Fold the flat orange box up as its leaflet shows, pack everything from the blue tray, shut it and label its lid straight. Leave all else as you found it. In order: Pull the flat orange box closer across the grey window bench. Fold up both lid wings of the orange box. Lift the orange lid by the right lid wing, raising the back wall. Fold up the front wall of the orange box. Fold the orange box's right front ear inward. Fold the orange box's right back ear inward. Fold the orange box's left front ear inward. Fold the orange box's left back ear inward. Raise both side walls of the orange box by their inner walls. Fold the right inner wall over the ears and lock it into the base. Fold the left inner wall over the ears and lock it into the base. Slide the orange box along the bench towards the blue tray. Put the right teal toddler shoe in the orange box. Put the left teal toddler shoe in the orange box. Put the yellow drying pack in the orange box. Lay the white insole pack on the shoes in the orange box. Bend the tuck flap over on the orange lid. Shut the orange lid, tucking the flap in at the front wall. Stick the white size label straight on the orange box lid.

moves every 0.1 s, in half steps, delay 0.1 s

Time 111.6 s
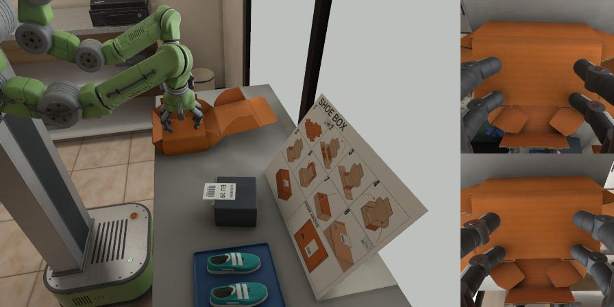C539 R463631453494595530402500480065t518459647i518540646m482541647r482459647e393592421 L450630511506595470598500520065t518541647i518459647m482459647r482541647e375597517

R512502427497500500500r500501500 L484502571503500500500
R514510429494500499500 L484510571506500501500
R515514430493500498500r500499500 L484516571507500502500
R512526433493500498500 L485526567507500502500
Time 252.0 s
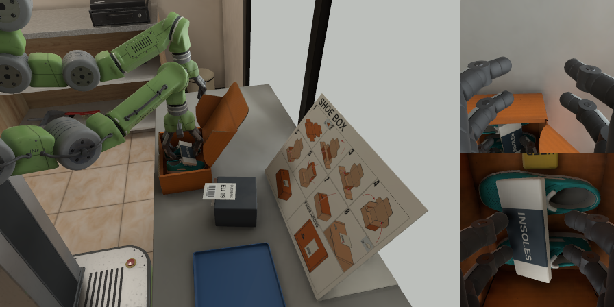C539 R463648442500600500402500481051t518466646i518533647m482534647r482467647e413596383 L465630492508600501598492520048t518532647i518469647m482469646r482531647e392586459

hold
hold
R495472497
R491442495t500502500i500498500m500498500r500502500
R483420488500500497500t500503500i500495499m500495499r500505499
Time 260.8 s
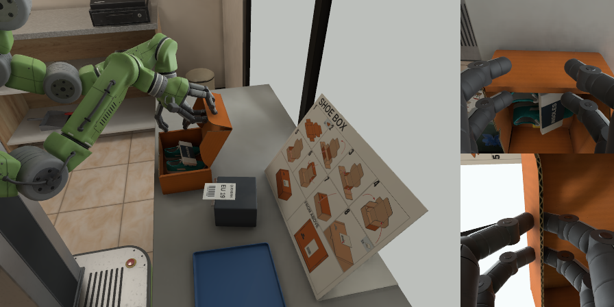C539 R487609436581557515444582489000t518491644i518507644m482507644r482491644e398604368 L452642468505597476598500519048t518532647i518468647m482468646r482533647e380592452

R511474501494500531500t500499500i500501500m500501500r500499500
R515468503494500536500t500499500r500499500 Lm500499502
R518468503492500538500t500501500i500500499m500500499r500501500
R518470503492500538500t500500499i500501500m500501500r500500499
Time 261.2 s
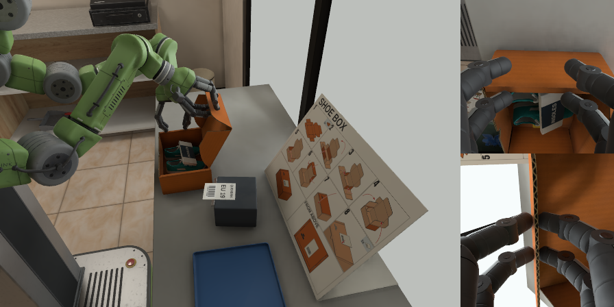C539 R489605437569571513430571487002t518489645i518508644m482508644r482489644e405597375 L452642468505597476598500519048t518532647i518468647m482467647r482532647e380592452

R517470502494500536500t500498500i500503500m500503500r500498500 Lm500499501
R506462501495500535500t500490501i500511502m500511502r500490501
R496452498494500534500t500495502i500507502m500506502r500494502
R489448496494500531500t500491502i500511502m500511502r500490502
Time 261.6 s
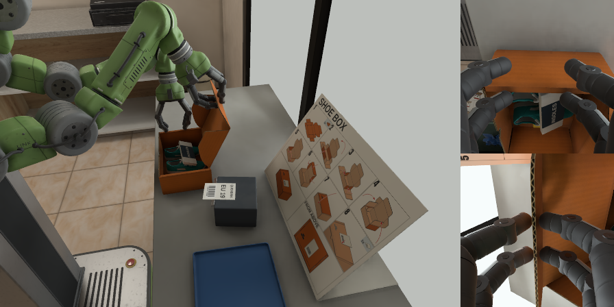C539 R492599437548587509414549484009t518487645i518511644m482511644r482487644e416583383 L453641468505597476598500519048t518532647i518468647m482467647r482531647e380592452

R486450496495500528500t500489501i500513501m500513501r500488501
R489466496497500518500i500512501m500512501
Rt500493500m500508501
hold
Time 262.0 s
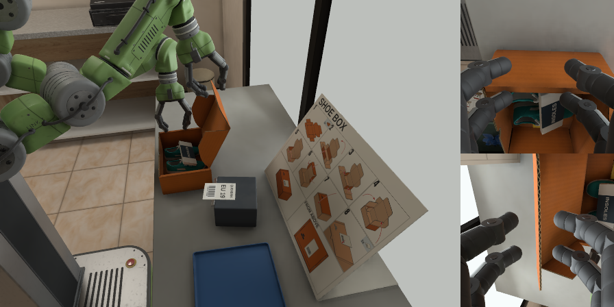C539 R489589437531595506407531482035t518474646i518525646m482525646r482474646e423569386 L452641468505597476598500519048t518532647i518468647m482468647r482531647e380592452

Lr500500499
R500498500500500497500i500501500m500501500
R503496500503500485500
R504492499507500471500t500499500i500501500m500501500r500499500 Lm500499501r500501501
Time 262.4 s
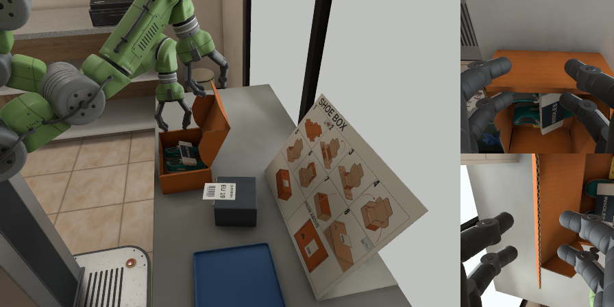C539 R489589437532595506407533482041t518471647i518528647m482528647r482472646e423569386 L452642468505597475598500519048t518532647i518468647m482468646r482531646e380592452

R504490499506500464500 Lr500501501
R504490499506500461500
R504492499508500462500
R506492501508500462500i500501500m500501500
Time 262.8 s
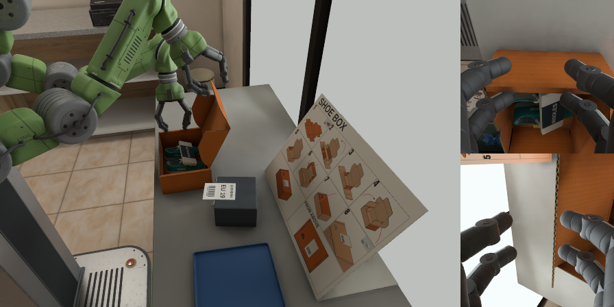C539 R491587437556582511419557484043t518470647i518529647m482529647r482471646e416579384 L452642468505597476598500519048t518532647i518468647m482468646r482532646e380592452

R506492501508500462500
R508494501506500464500e466540478
R514498501504502473500
R518502503
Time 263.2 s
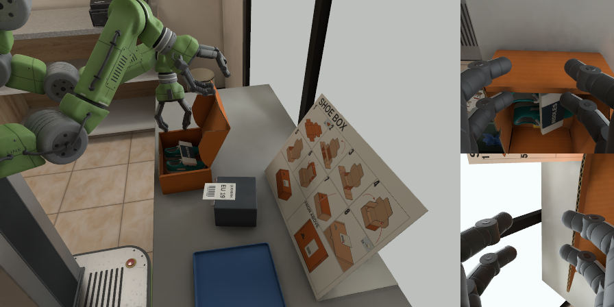C539 R493585438575565514436576488044t518470647i518530647m482530647r482471646e409589380 L452642468505597476598500519048t518532647i518468647m482468646r482531646e380592452

R520508502498500510500
R520514502495500528500
R518512503495500535500 Lr500501501
R517514504494500536500
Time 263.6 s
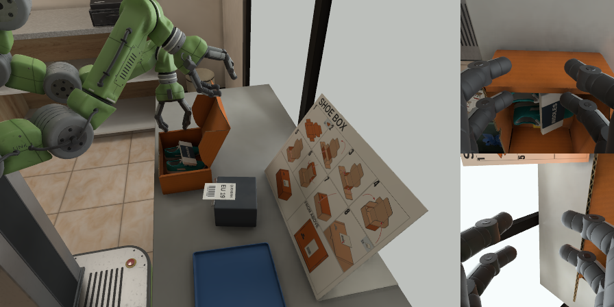C539 R498587438568572512429569487044t518470647i518530647m482530647r482471646e412587382 L452642468505597476598500519048t518532647i518468647m482468646r482531646e380592452

R517514502492500538500
R517516502494498539500 Lr500502500
R517516502494498539500
R517516502494500536500
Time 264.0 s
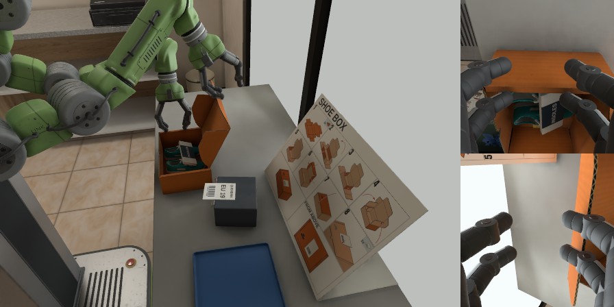C539 R501591439545589508413546483044t518470647i518530647m482530647r482471646e423575387 L452642468505597476598500519048t518532647i518468647m482468646r482531647e380592452

R510516499496500532500
R496518498496500527500 Lr500502501
R478512492497500515500
R461504491 Lr500503501
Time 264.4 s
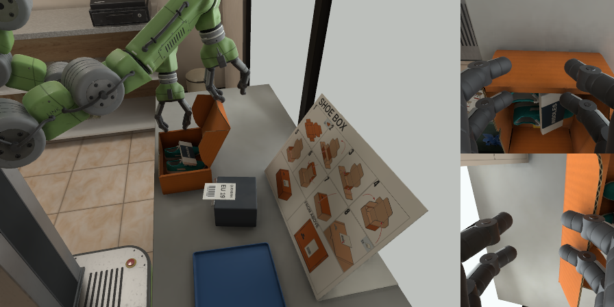C539 R501595439524597504405525482043t518470647i518530647m482530647r482471646e432565390 L452642468505597476598500519048t518532647i518468647m482468646r482531646e380592452

R455498490
R454496492
R455496490
R455498490
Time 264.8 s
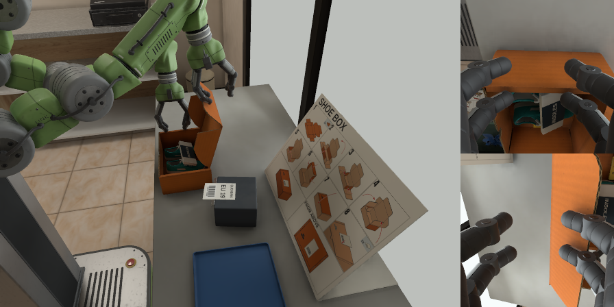C539 R492595437524597505405524482043t518470647i518530647m482530647r482471646e427567388 L452642468505597476598500519048t518532647i518468647m482468646r482532647e380592452

R455502490
R455506490
R455508490 Lm500499502
R457510492
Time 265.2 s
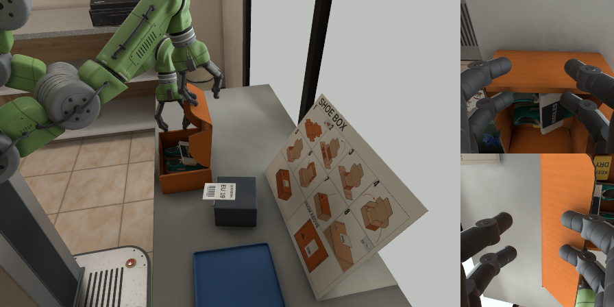C539 R483595435524597505405525482043t518470647i518530647m482530647r482471646e420570384 L452642468505597476598500519048t518532647i518468647m482468646r482532647e380592452

R460518492 Lr500503501
R464526491
R468532493 Lm500498501r500503500
R472536495
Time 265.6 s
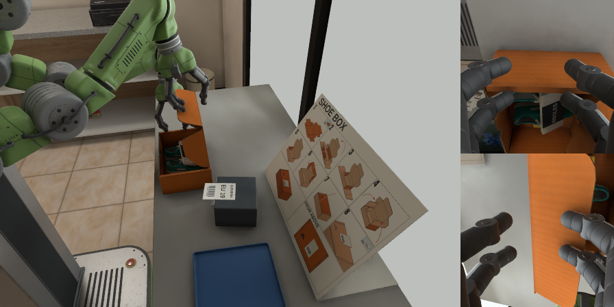C539 R474600434524597505405525482043t518470647i518529646m482529646r482471646e414574381 L452641468505597475598500519048t518532647i518468647m482469647r482532647e380592452

R478540495
R483544496
R489548496499500506500
R490550498499500508500
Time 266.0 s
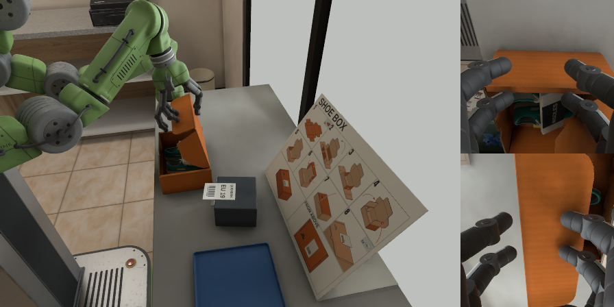C539 R470608433523597505405524482043t518470647i518530646m482529646r482471646e410580378 L452642468505597476598500519048t518532647i518468647m482469647r482533647e380592452

R483550496498500507500i500500501 Lm500497501
R476544494498500504500 Lr500501501
R482526494
hold
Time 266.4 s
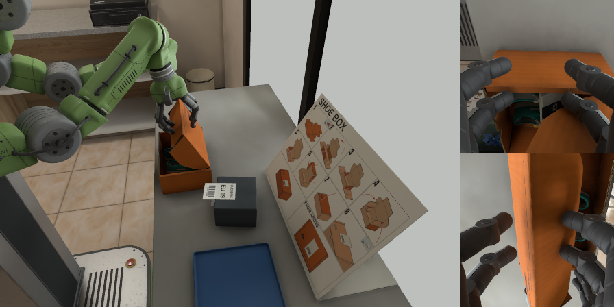C539 R466617432519598504404519481044t518470647i518530647m482530646r482471646e408585376 L452642468505597476598500519048t518532647i518468647m482468647r482533647e380592452

Ri500499500
R502504499 Lr500501500
R499506498
R489516496500500497500m500500501
R478526495501500494500t500499500r500499500
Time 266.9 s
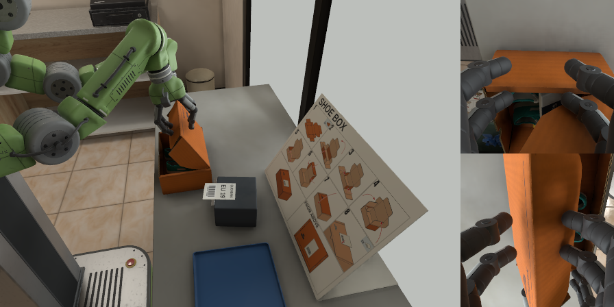C539 R465617432518598503404519482044t518470647i518530647m482530646r482471646e408586376 L452642468505597476598500519048t518532647i518468647m482468646r482533647e380592452

R471534493502500490500
R472538492503500487500i500501500m500501500r500498500
R474540493503500485500 Lm500497501
R476538494503500485500 Lr500500501
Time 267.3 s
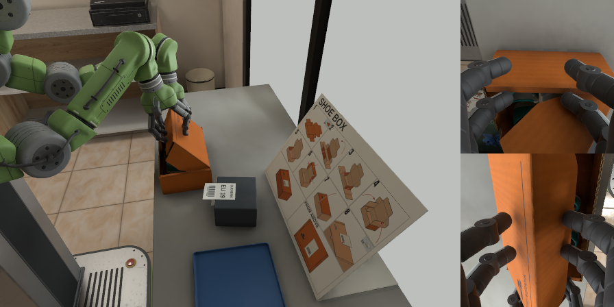C539 R459623431524597505405525482045t518469647i518530647m482531647r482470646e402592371 L452642468505597476598500519048t518532647i518468647m482468646r482533647e380592452

R485524497501498489500m500499500
R496510498i500499500
hold
Ri500498499
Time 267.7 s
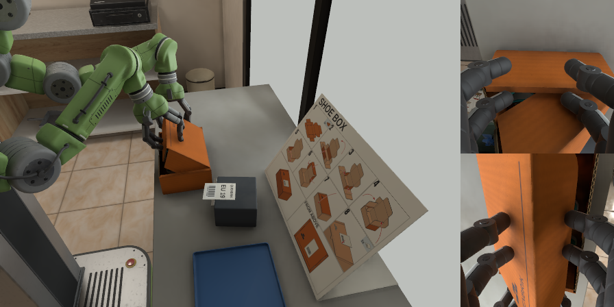C539 R456628430532595506407532482048t518469647i518532647m482533647r482468646e397597367 L452641468505597476598500519048t518532647i518468647m482468646r482532647e380592452

R502506499502500499500t500499500m500498499r500501501 L497510497501502502500
R493520498502500490500e485510482
R486534496503500485500t500498500i500499500m500499499r500499501 Lr500500499
R481540495 Lr500500499
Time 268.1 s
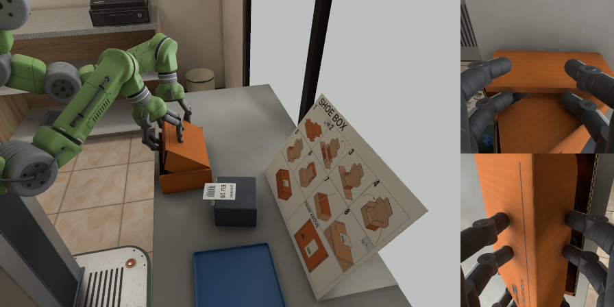C539 R455630430536593507409537482049t518468647i518533646m482533647r482468647e396598365 L452641468505597476598500519048t518532647i518468647m482468646r482532647e380592452

R479540494500500500500t500497500i500501500m500501500r500498500 Lr500499500
R482532494496500514500 Lm500497502r500499501
R486522496495500525500r500499500
R490516498494502534500i500501500m500501500
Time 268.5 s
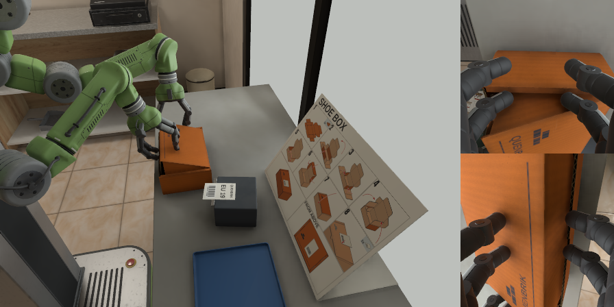C539 R451636429533594506408534482054t518464647i518534646m482534646r482463647e393601362 L452642468505597476598500519048t518532647i518468647m482468646r482532647e380592452

R490516498494500534500
R493518498493500535500t500503500i500496500m500496500r500506500
R496520498493500532500t500508499i500490498m500489498r500513498 Lm500497501
R496520498495500528500t500508499i500488498m500488498r500515498
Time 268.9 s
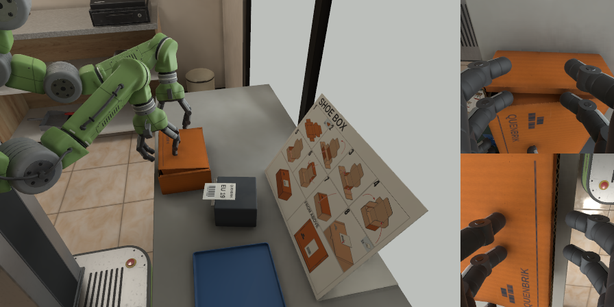C539 R449639429511599502402512481052t518465647i518532646m482533646r482461647e398597367 L452641468505597476598500519048t518532647i518468647m482468647r482532647e380592452

R495522497497500521500t500509498i500490498m500490498r500518497
R495518497497500513500t500505500i500497500m500497500r500514499 Lr500501500
Rt500502500i500503501m500503501r500506500
Rt500496502i500509502m500509502r500494502
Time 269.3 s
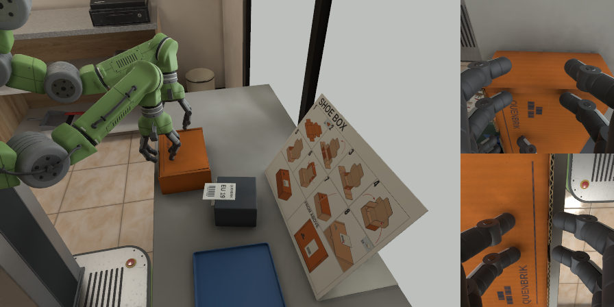C539 R448642429501600500402501481033t518474645i518522645m482522645r482476645e401596369 L453642468505597476598500518048t518532647i518468647m482467647r482531647e380592452

Rt500490502i500512502m500512502r500489502
Rt500489502i500509501m500509501 Lr500501500
Rt500489501r500490501 Lr500501500
R502504499t500491501r500492501 L497508497
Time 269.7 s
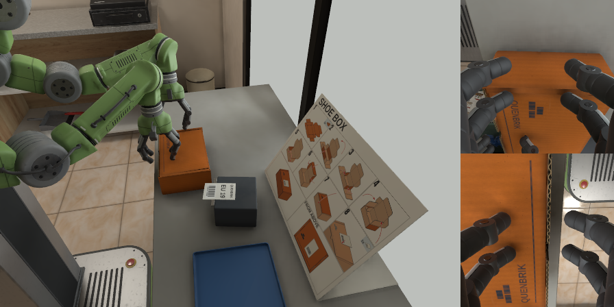C539 R448641429500600500402500481050t519468647i518533647m482533647r482469646e401595370 L452642468505597476598500518048t518532647i518468647m482468646r482532646e380592452

R503486497r500493501 L500494500
R503462495500500500500t500496500i500499500m500499500r500496501 L504476505
R506450479502500490500t500506499i500494499m500494499r500507499 L511456522504500499500m500498501e519488510
R508458454505500478500t500500499i500499500m500499500r500501500 L517446543508500501500m500502499r500499500e534484519
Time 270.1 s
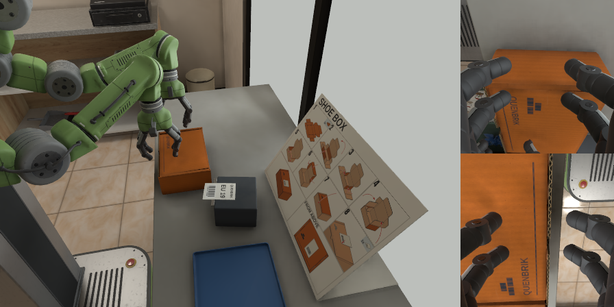C539 R449636428501600501402501481057t519461647i518534647m482534647r482463647e402594370 L453639469504597476598500519048t518532647i518468647m482465648r482533646e381591453

R510472437506500469500t500505500i500498500m500498500r500505500 L517456564506500501500e540476529
R513482432505500465500t500503500i500496500m500496500r500504500 L508474582499500498500
R518488431505500465500t500512498i500484496m500484496r500516496 L496498592490500498500
R519490432505502465500t500502500i500498500m500498500r500503500 L484516594485500497500
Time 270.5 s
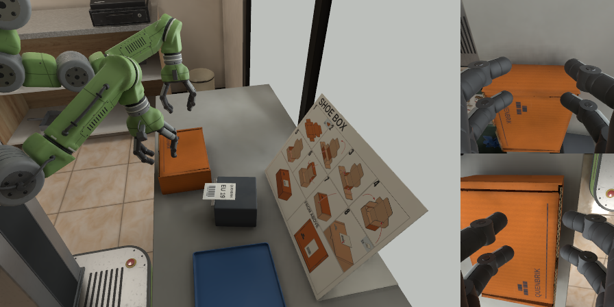C539 R452631415524597505405524482047t519466647i518530646m482529646r482469647e393596358 L456631484505597477598500519048t518532647i518468647m482468647r482532646e388587458

R518494438505502465500t500501501i500501501m500501501 L484516568487498497500
R519498445503504466500t500503500i500497500m500497500r500504500
R520504452503506466500t500503501i500501501m500501501r500500501 L496500501
R521510459503508463500t500504499i500494499m500494499r500506499 L498498494502500499500
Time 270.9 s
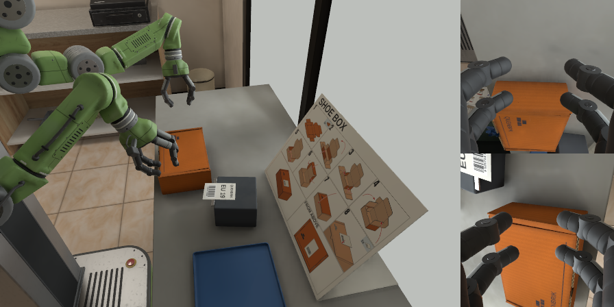C539 R457629403547588508413547485037t519472646i518524646m482524646r482475646e382601345 L454634496506595469598500519048t518532647i518468647m482468647r482532646e391585466

R523516465502508465500t500500501i500502501m500502501r500499501
R524520472502510465500t500503500i500498500m500497500r500503500 L499500498
R523524478503512466500t500506498i500493498m500493498r500508498
R523524481503512466500t500503500i500500501m500500501r500501500
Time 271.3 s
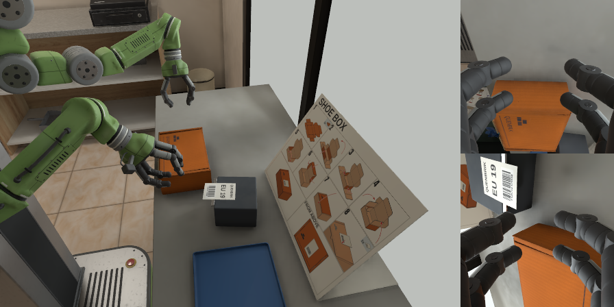C539 R463633397568573505427568492033t519474647i518523646m482523646r482477646e375605336 L454634495506595470598500519048t518532647i518468647m482468647r482532646e391585466

R524524482502510465500i500502501m500502501r500498501
R524524482502510465500i500503501m500503501r500497501
R524526482503512466500t500501500m500501500
R524526482503512466500
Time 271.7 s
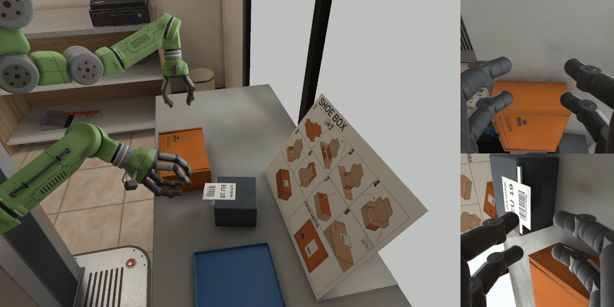C539 R469637393584555500445584498030t519476647i518523646m482522647r482478647e372608330 L454634495506595470598500519048t518532647i518468647m482468647r482532646e391585466

R517518489501508476500
hold
R499500498500500497500
hold
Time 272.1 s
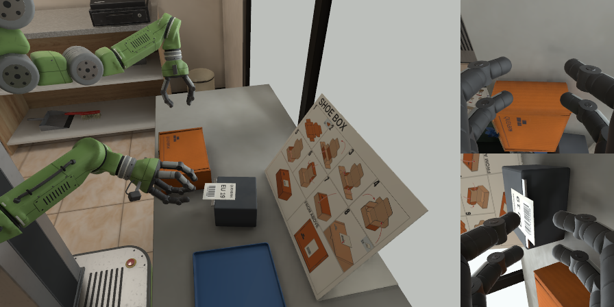C539 R473640391590543497457590501029t519477646i518522646m482522646r482478646e372610330 L454634495506595470598500519048t518532647i518468647m482468647r482532646e391585466

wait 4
L497498500
hold
L497498500
hold
hold
R514504498t500502500i500498500m500498500r500502500
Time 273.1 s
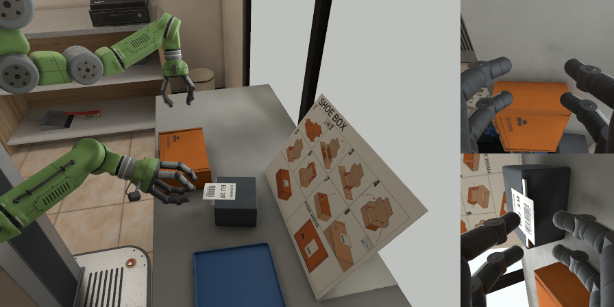C539 R472640391590543497457590501029t519477646i518522646m482522646r482478646e372610330 L454634495506595470598500519048t518532647i518468647m482468647r482532646e391585466

R530510498t500503499i500495499m500495499r500505499
R537514498t500502500i500499500m500498500r500501500
R534512497t500504500i500496500m500496500r500504500
R530506498i500497501m500496501r500503501
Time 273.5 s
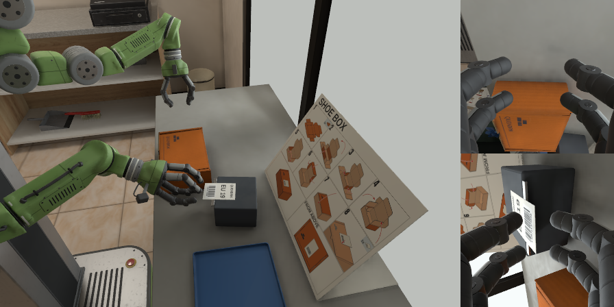C539 R478642391590543497458591501024t519480646i518520646m482519646r482481646e372611333 L454634495506595470598500519048t518532647i518468647m482468647r482532646e391585466

R524502498t500504500r500504500
R514500498i500497499m500497499r500503499
Rt500506498i500492497m500492497r500508497
Rt500501500i500498499m500498499r500501500
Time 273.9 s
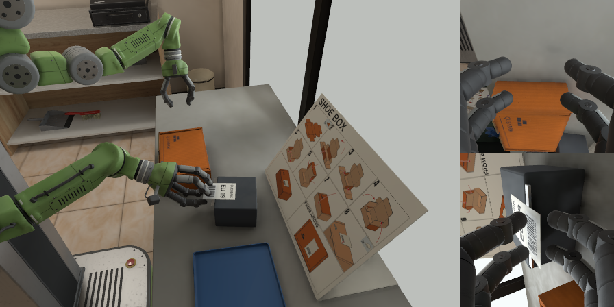C539 R484643391590543497457590501017t519484646i518517647m482516647r482484646e374612337 L454634495506595470598500519048t518532647i518468647m482468647r482532646e391585466

Rt500503499i500495499m500494498r500505499
R499498498t500501502i500499502m500500502r500500502
R500498497t500501500i500499500m500499500r500501500
Rt500504499i500494498m500494498r500506498
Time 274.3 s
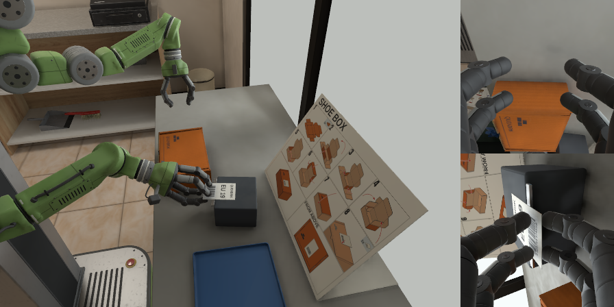C539 R484643391590543497457591501008t519488646i518512646m482511646r482488646e374612337 L454634495506595470598500519048t518532647i518468647m482468647r482532646e391585466

Rt500503501i500497501m500498501r500503501
R500500500t500503501m500498501
Rt500503501i500499502m500499502r500496502
Rt500505500i500496500m500496500
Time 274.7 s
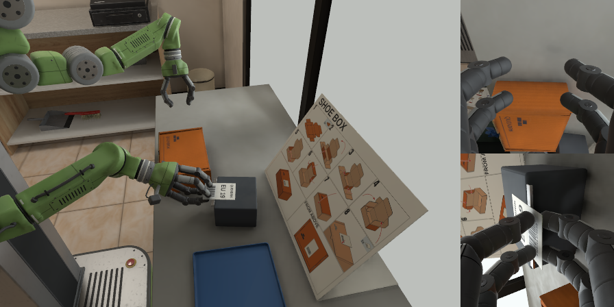C539 R484643391590542497458591501002t519491647i518509647m482509646r482491647e374612337 L454634495506595470598500519048t518532647i518468647m482468647r482532646e391585466

Rt500503500i500497500m500498500r500501500
Rt500503498i500494497m500496498r500508497
Rt500506496i500490495m500492496r500513495
Rt500509495i500487493m500488494r500514494
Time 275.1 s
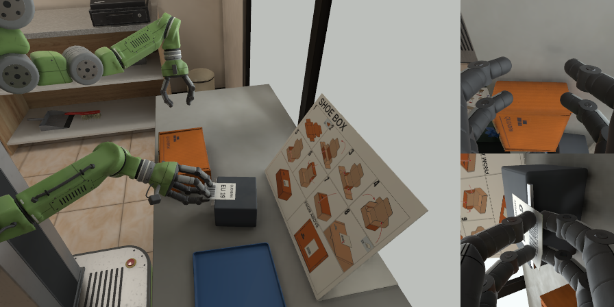C539 R484643391591542497458591501000t519492647i518507647m482506646r482491646e374612337 L454634495506595470598500519048t518532647i518468647m482468647r482532646e391585466

R497498497i500489495m500489495r500511496
R493492498
R489484499
R482470500501500504500m500491495r500511495
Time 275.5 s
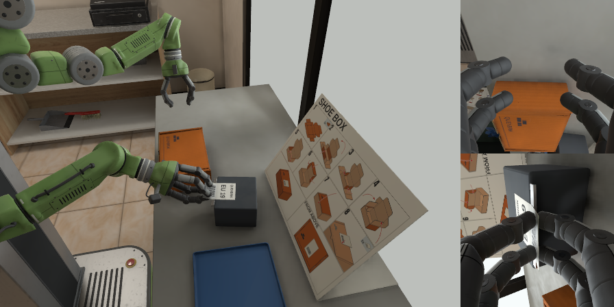C539 R484642391590542497458591501000t519493646i518505646m482505645r482492646e374612337 L454634495506595470598500519048t518532647i518468647m482468647r482532646e391585466

R476458499501500510500
R476444499500500513500
R474436506500500516500
R468442534500496518500
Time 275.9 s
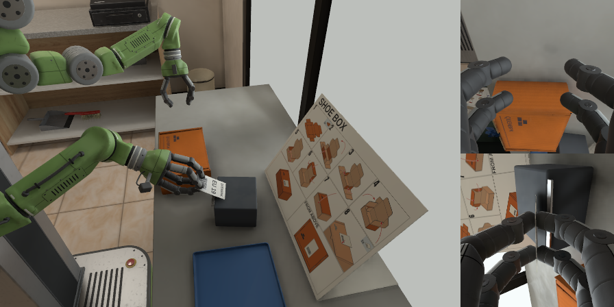C539 R479633391587549497451587502000t519493646i518505645m482505645r482493646e373610336 L453634495506595470598500519048t518532647i518468647m482468647r482532646e391585466

R464456564499490521500
R464474585499488521500
R466486596498486520500
R467494601498484520500
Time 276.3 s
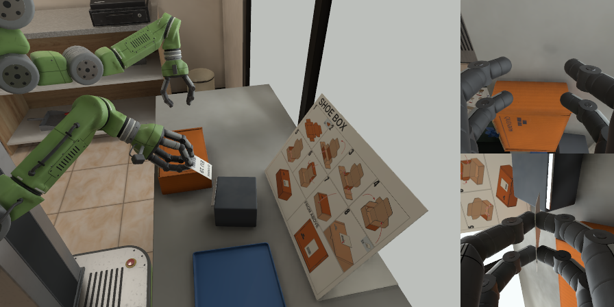C539 R472625405579561502439579497000t519493646i518505645m482505645r482493646e379608341 L454634495506595470598500519048t518532647i518468647m482468647r482532646e391585466

R465496599499484521500
R464494600499484521500
R466494593500484518500e530480564 Le500502500
R479496559500490513500
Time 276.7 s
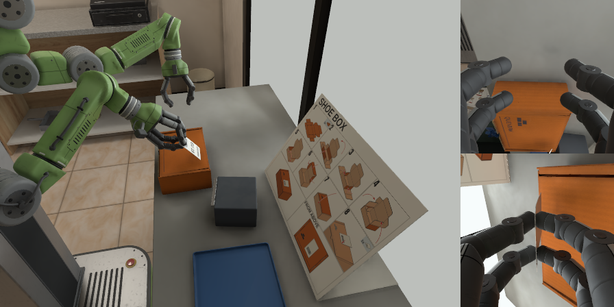C539 R464625427569572510429570489000t519493646i518505645m482505645r482493646e388607354 L454634495506595470598500519048t518532647i518468647m482468647r482532646e391585466

hold
R497498500501498502500
hold
R499502496
